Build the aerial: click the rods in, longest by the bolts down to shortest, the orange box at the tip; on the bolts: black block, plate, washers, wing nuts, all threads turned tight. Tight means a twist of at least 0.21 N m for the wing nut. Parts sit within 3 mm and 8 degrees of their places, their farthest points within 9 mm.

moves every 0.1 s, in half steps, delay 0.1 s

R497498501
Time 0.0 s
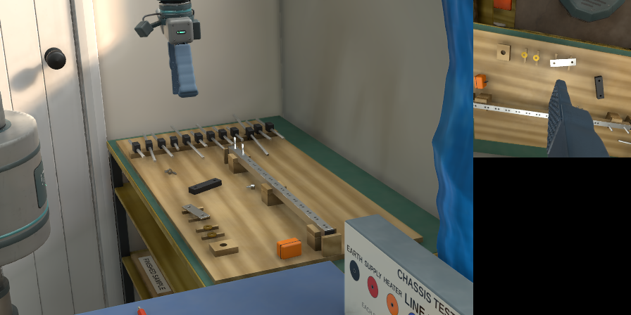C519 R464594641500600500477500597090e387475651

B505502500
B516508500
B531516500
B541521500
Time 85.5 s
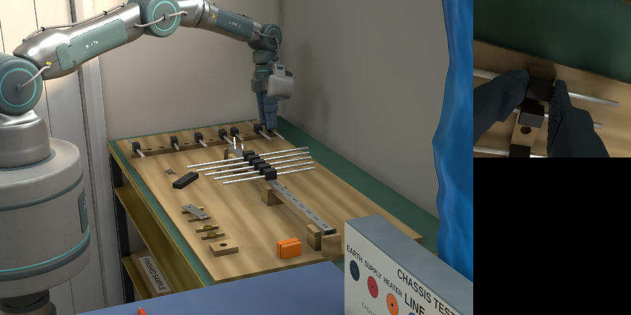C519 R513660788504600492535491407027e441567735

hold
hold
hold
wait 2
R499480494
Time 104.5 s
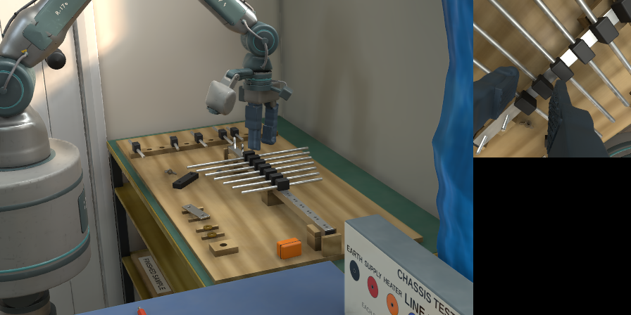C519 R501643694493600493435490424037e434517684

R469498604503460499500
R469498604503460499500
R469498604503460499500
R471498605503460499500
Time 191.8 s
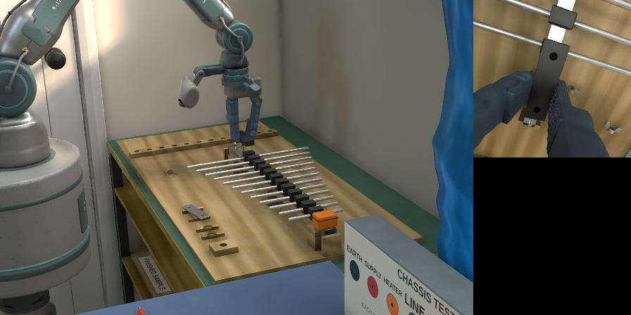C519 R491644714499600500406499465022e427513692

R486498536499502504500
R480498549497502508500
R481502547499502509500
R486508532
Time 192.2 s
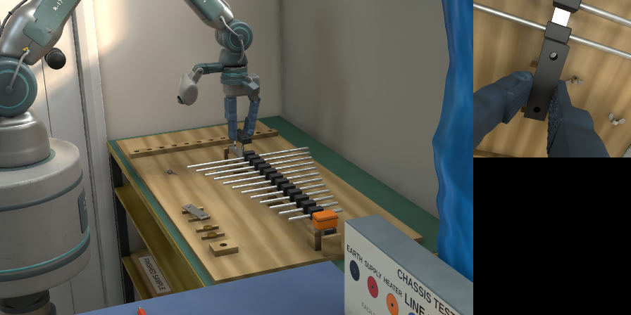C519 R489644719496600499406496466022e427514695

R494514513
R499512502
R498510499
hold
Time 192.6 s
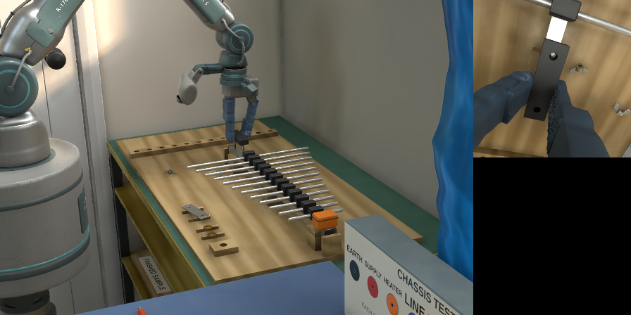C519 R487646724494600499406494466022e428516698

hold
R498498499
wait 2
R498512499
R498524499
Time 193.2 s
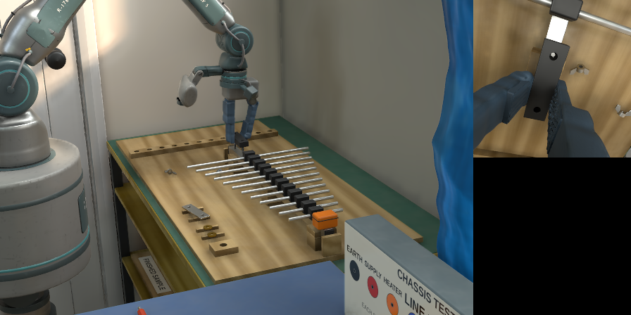C519 R487648724494600499406494466022e429517698

R498532499
R498528499
R497518498
hold
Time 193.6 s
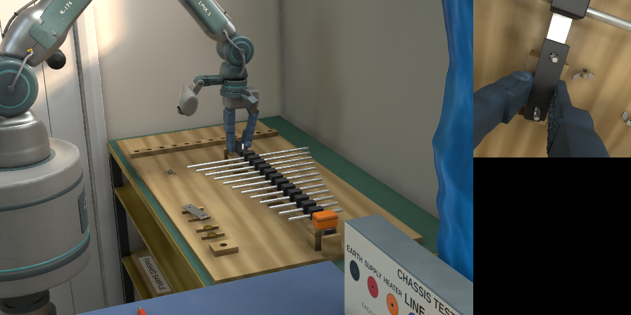C519 R487654724494600499406494466022e432519700

hold
R499500497502500501510
hold
hold
R498498499500500500500
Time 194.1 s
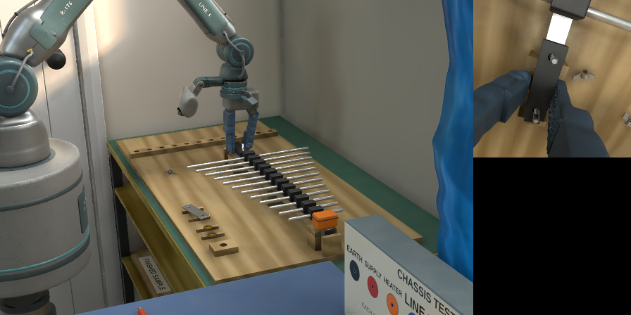C519 R487654724493600499406494466032e432520700

R498492499
R497474501
R494456494
R488446468
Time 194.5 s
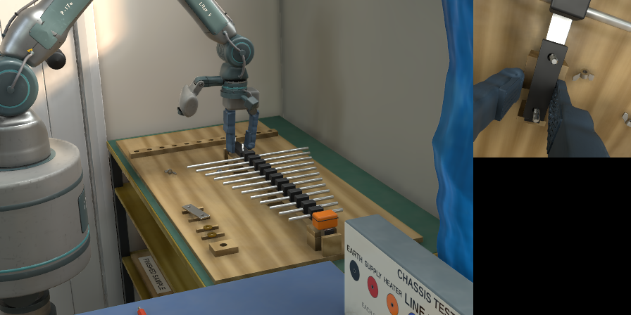C519 R487653724493600499406493466032e431519699

R478452435499500502508
R471468406498500503500
R465486393
R464496388498500503500
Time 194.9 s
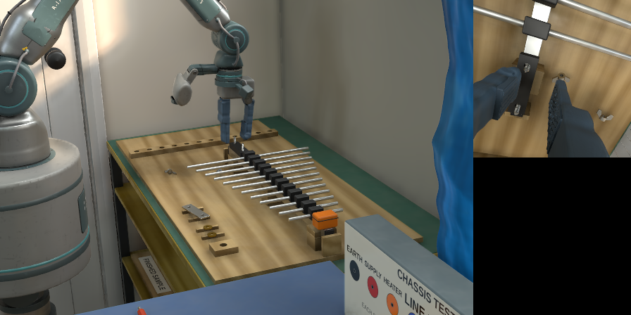C519 R483644713493600499406493466040e426512692

R464498388498500503500
R464498388
R463498389496500502500
R463498389495498504500
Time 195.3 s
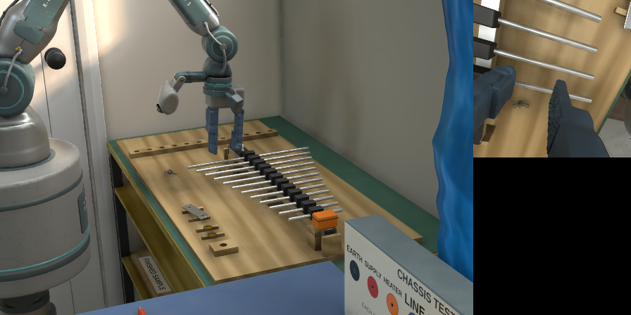C519 R476644691491600498406491466040e422507681

R465498390
R466498389498500503500
R465500390496500502500
R466514399495500504500
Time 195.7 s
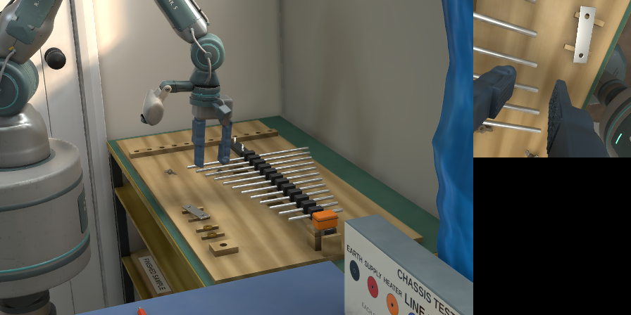C519 R469644669489599497407489465040e419505671

R471530416
R480550443
R488560468
R496556488
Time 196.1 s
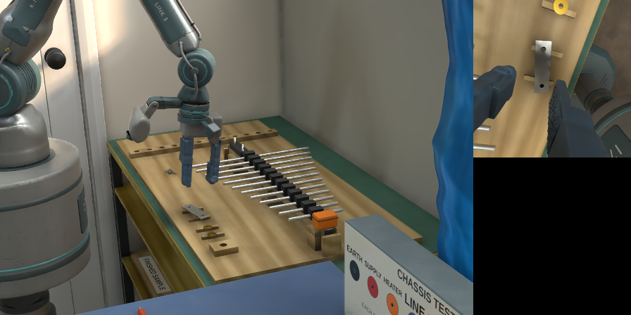C519 R464648653488599496407487466040e421506663

R497546498
R499524502
R496508502
hold
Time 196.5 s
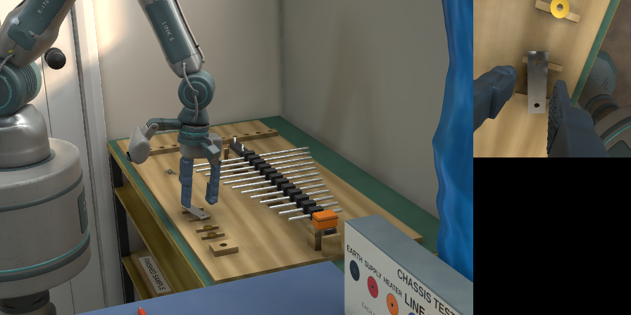C519 R463659650487599495407487466040e428512661

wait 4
R499498502
hold
hold
hold
R496502502499496502497
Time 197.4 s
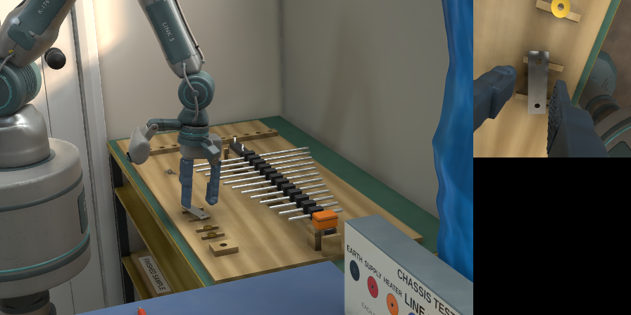C519 R463660650488599495407487466040e428512661

R496508502499490502500
R496516502500490500500
R497522501500492500500
R497526501
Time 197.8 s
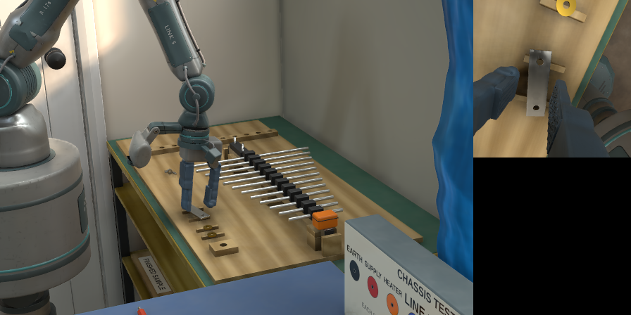C519 R463662651487599494409486461037e430513661

R500524500
R499514502
hold
R497502501500500500475
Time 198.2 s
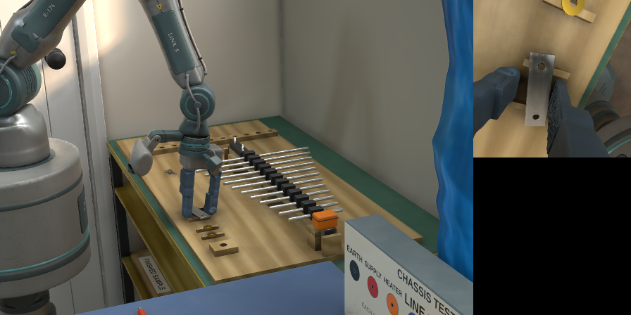C519 R463666651487599494410486460037e433516661

hold
hold
hold
hold
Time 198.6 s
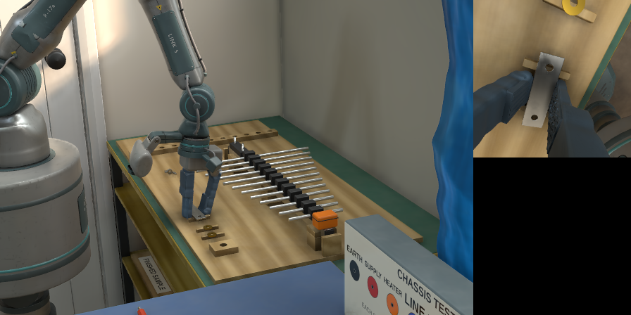C519 R463666651487599494410486460022e434516661

hold
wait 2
R499474502
R501450503
R506420516
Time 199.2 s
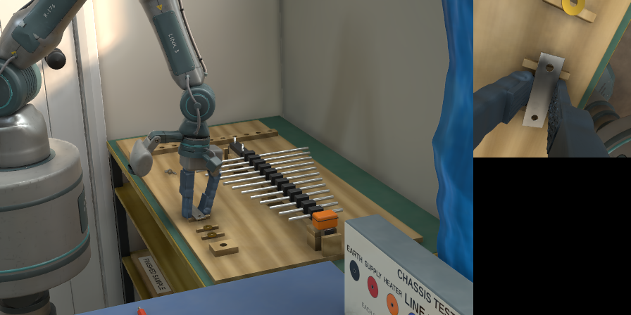C519 R463665651487599494410486460022e433515661

R512412537
R529428569500502500500
R541458594500504500500
R548478609
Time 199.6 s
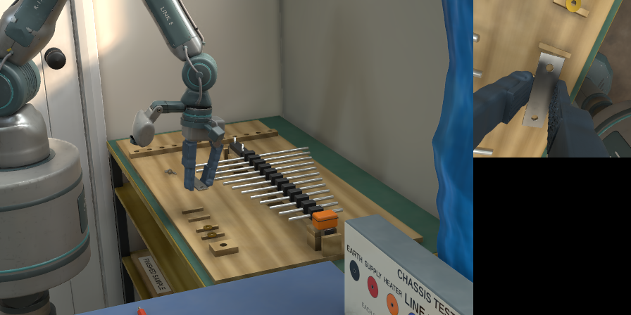C519 R466650657488599494409486460022e423507666

R547484610500504500500
R547486610
R547486610503504499500
R549486611504504498500
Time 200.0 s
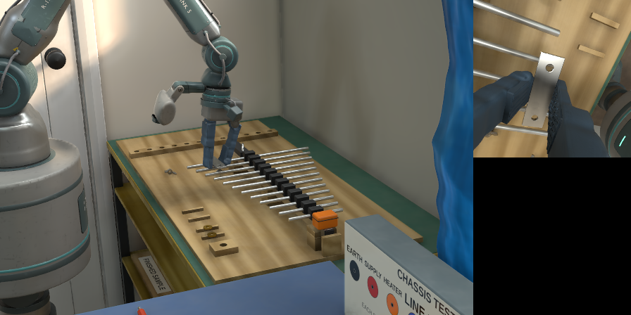C519 R475647676487599493409485462022e425509677

R548486609
R548488609503504499500
R545490602
R533500577
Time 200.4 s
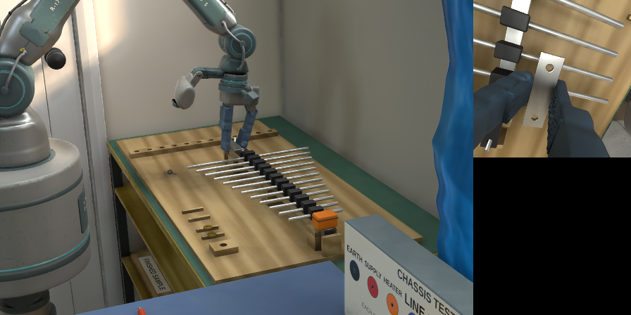C519 R486644700487599494408486465022e429513688

R518512545501502498500
R505512518
hold
hold
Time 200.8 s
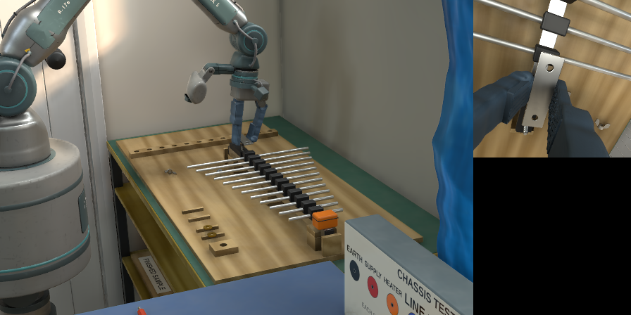C519 R491645712486599494407485466022e432518693

R499498497
hold
hold
hold
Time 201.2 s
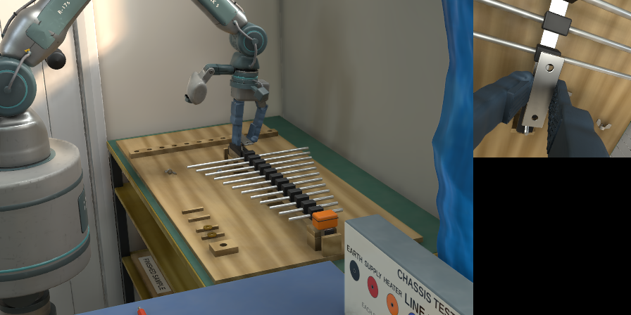C519 R491645712487599495407486466022e432518693

hold
R499498497
hold
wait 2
R492496516
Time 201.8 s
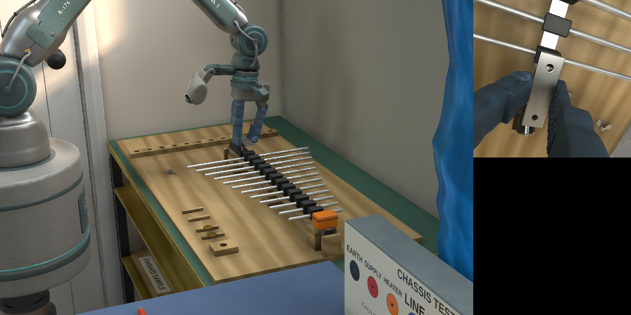C519 R491646712487599495407486466022e433518693

R485496533499500502500
R480500544498500503500
R483504544499500504500
R488508528
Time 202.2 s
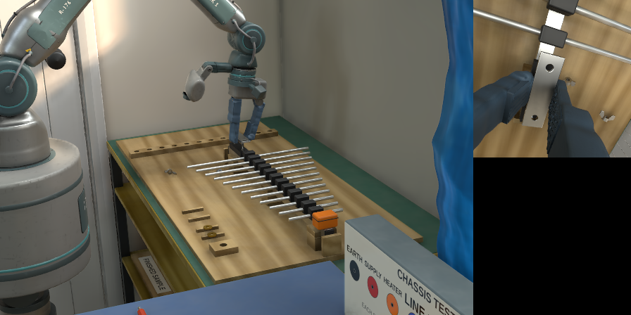C519 R489646718485599494407484466022e432519696

R494512513
R497512501
R498510499
hold
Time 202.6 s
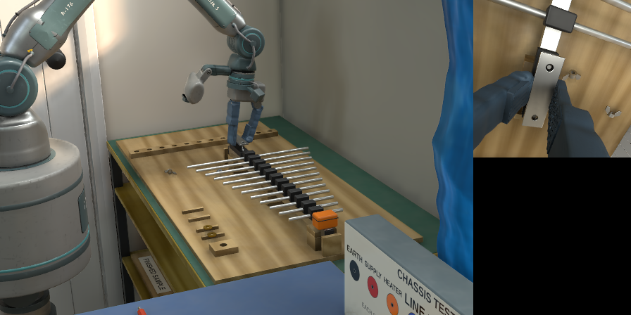C519 R488648721485599494407483466022e433520699

hold
hold
R497504498
R498512499
R498516499
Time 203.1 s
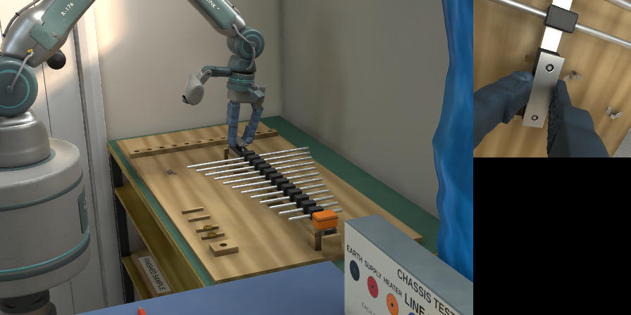C519 R488649721485599494407484466022e433521699

R499512497
R498506499
hold
hold
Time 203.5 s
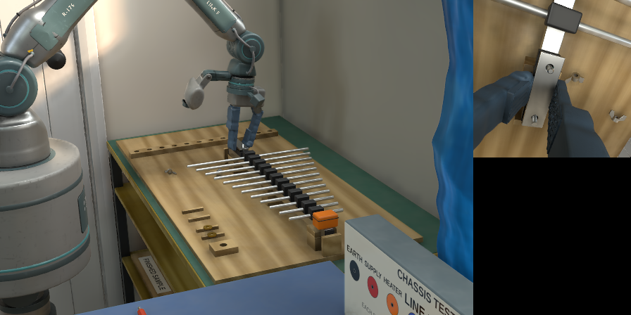C519 R488651721485599495407484466022e434522699

R497504498499500502510
R497500498
R495492497
R497486498
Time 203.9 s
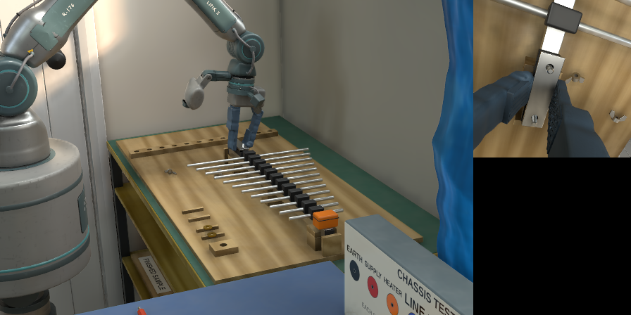C519 R488651721485599494407484466022e434522699

R497476498
R495472497
hold
R497492498
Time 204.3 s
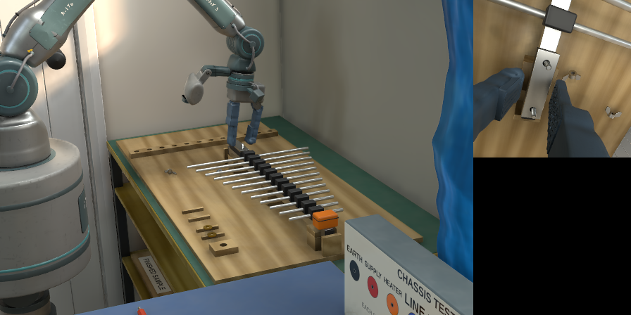C519 R487648721485599494407484466032e433520699

hold
hold
hold
R498478496498506499500
R496462488496516499491
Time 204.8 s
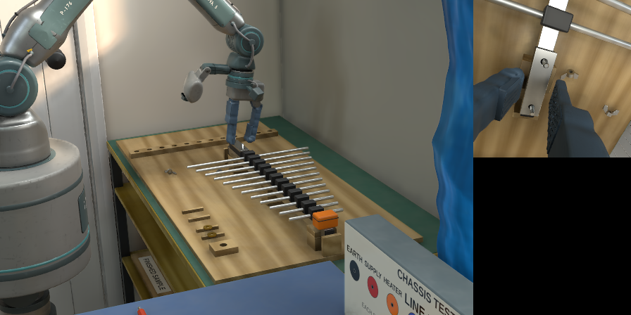C519 R487647721484599494407483466032e432520698

R494464470491540499500
R487484451486564500500
R487496441483578501500
R486498438482582502500
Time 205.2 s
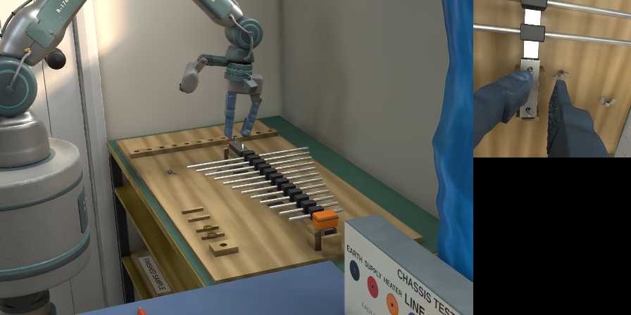C519 R486642715483598492402483492023e430516695

R486498438481584504500
R485498440481584507500
R484496441483582508500
R484496441485582512500
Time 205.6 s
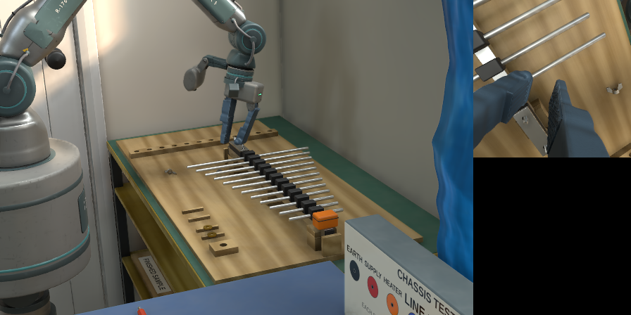C519 R483642703476597492415482549023e431516690

R484496441487582513500
R484498441489584517500
R484498444492584516500
R484496444493582517500
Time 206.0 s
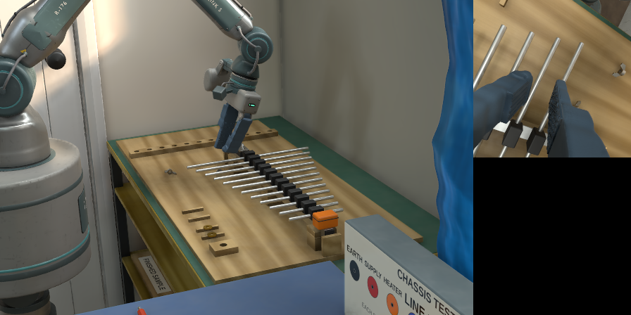C519 R480642692464593501457483589023e435517682

R485496447495582518500
R485496447500582519500
R487496448502582518500
R488496446505582518500
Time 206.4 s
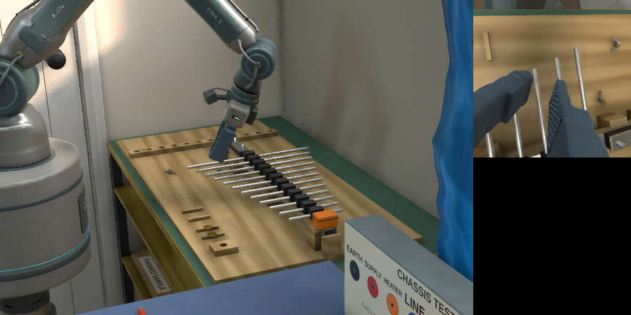C519 R478642681458588521515484597023e437518669

R489496447508582517500
R491496448511582517500
R493496450512582515500
R493496450513582513500
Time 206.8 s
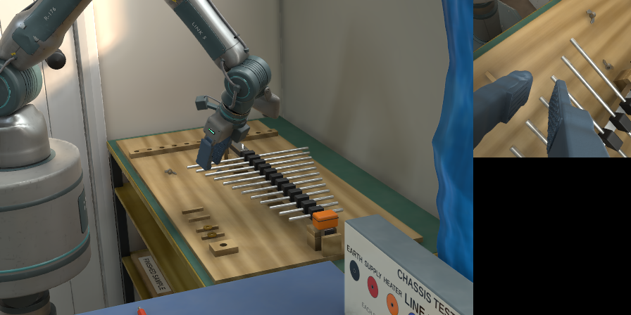C519 R476641672466583545562484577023e435518654

R494496448515582510500
R495494446516582508500
R496496445517582504500
R496496445518582502500
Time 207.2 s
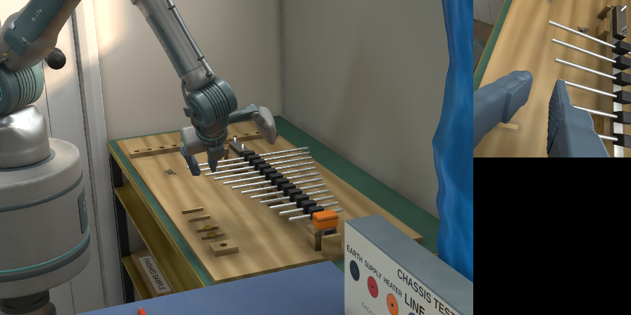C519 R475641659496573568597486521023e428517640

R497496443517582499500
R498494441518582498500
R499494440518582495500
R498496438517582492500
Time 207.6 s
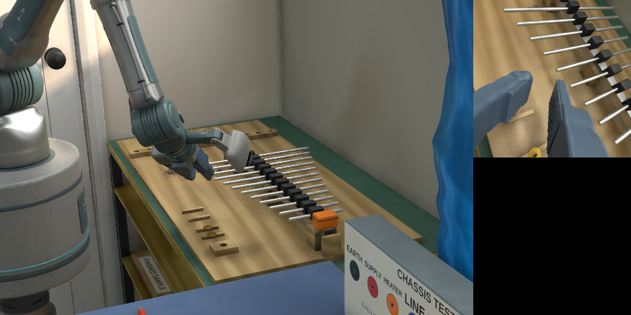C519 R475640648536564568592488463023e419514630

R499496437515582488500
R496502437512580489500
R497526447511566491500
R498552460507550493500
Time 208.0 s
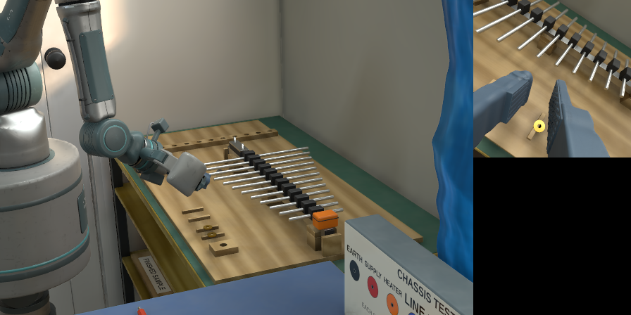C519 R475640635572554543557489418023e412514623

R499568476503528495500
R498566489501514498500
R497558498
R498546503
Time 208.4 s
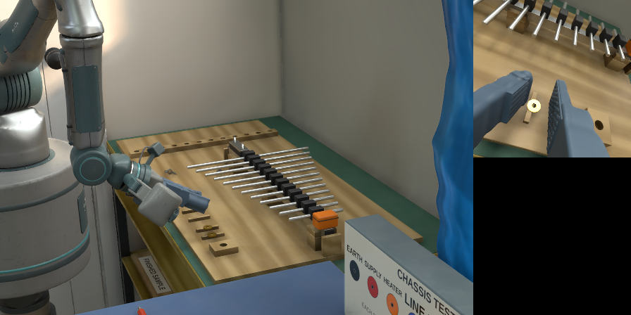C519 R474652628583550526535491407023e420526614

R498526503
hold
hold
hold
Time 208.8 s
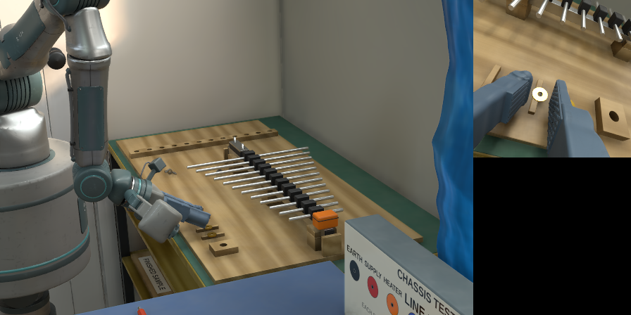C519 R474659628583550526534491407023e423533610

hold
hold
hold
R498496503
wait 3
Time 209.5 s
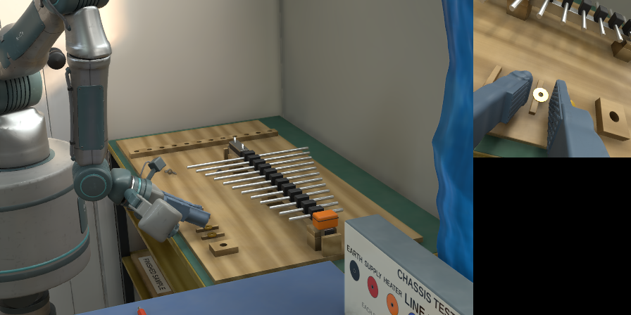C519 R474659629583550526534491407023e423532610

R508502503499500497500
R518508505498500496500
R522516507
R517518507
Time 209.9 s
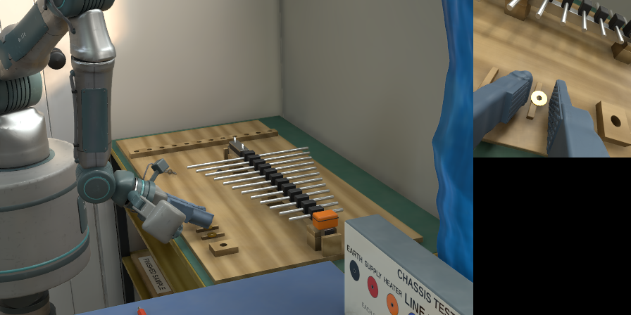C519 R477660629583549526534490407023e425534611

R511514505
R508510506
R504504505
hold
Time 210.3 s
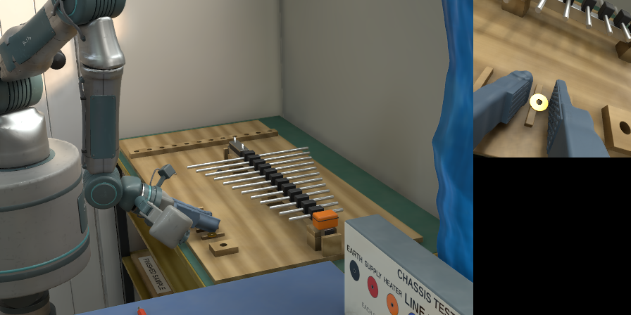C519 R479663630583549526534490407023e429537611

hold
R501502503498500499490
R501502503498500499490
R499502502500500500493
hold
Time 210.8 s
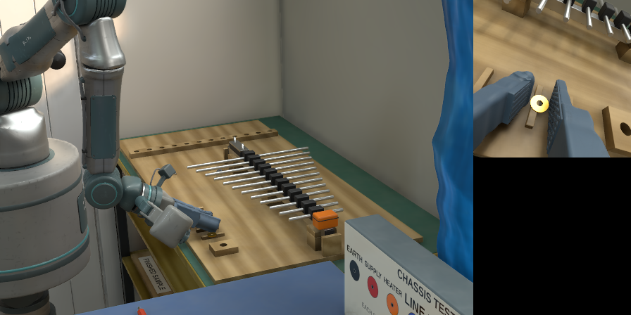C519 R479663630584549525534489407018e429537611

R500502500
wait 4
R500480500
R501458503
R503432521498490499500
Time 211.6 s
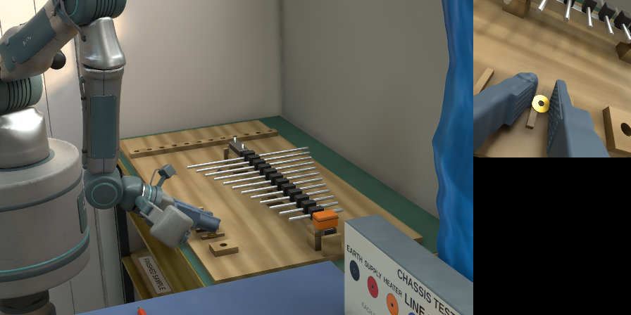C519 R480662630583549526534490407017e429537612

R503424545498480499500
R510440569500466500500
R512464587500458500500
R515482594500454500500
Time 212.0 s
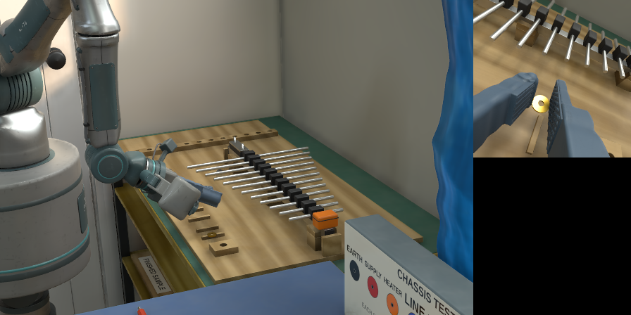C519 R481649638580549535545489412017e424524621

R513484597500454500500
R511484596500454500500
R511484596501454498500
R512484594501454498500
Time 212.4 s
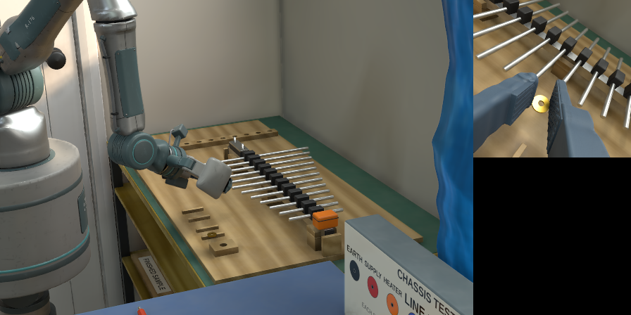C519 R484646657565550558571490430017e428522630

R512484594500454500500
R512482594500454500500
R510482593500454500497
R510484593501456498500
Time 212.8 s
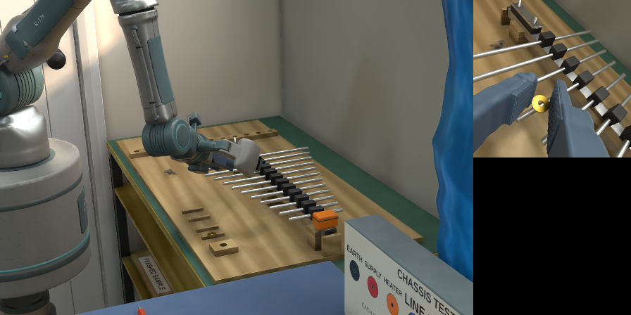C519 R487644676543550575589490456018e434522640

R510484590501456498500
R510484590500454500500
R510482590500454500500
R510482590500456500500
